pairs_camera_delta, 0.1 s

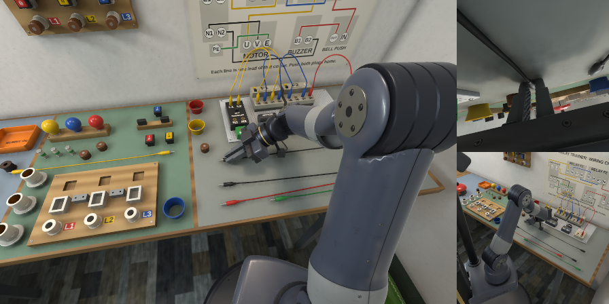R 4 17 659, -76 48 43, 14 78 -61, 10. Base. Head 20 52. Camera 545, 0 -62 -79

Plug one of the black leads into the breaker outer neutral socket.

position x=+0 y=-2 z=+1 rotation rx=+0.1 ry=+0.2 rz=-0.1 grip=-10 | base forward=+0 left=+0 turn_left=+0.0
